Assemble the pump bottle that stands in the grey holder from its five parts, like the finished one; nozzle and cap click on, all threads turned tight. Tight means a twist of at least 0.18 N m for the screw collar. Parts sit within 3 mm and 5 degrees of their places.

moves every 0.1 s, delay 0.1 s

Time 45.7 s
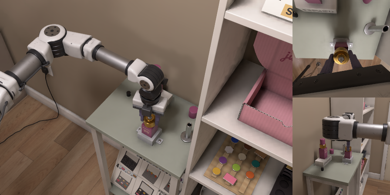C551 R497748424500600500591500458044e416689464

R499501500500554501500
R500501500499546501500e499506501
R500501500500536500500
R500501500500521500500
R500501500500509500500
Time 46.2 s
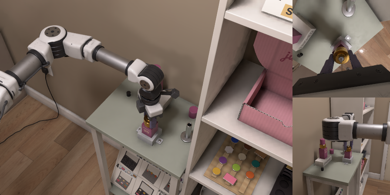C551 R497748424500600500534500406044e416690464

hold
hold
R500501500500501500520
hold
hold
R500500500
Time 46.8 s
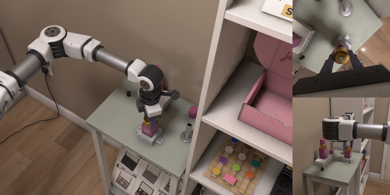C551 R497748424500600500531500405054e416690464

hold
hold
R500490500
R500479501
R499469503500499500500
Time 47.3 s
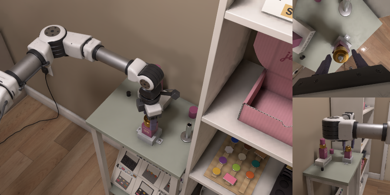C551 R497747424500600500530500405064e416689464

R497466509500499500495
R491471522500498500500
R485479536500498500486
R481488546500497500500
R479495550500496500477
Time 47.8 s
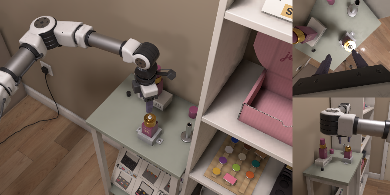C551 R492732435500600500533500406057e410682467

R478503551500496500500
R478508551500496500496
R479515549500496500500
R480521546500496501500
R483530541500496501500
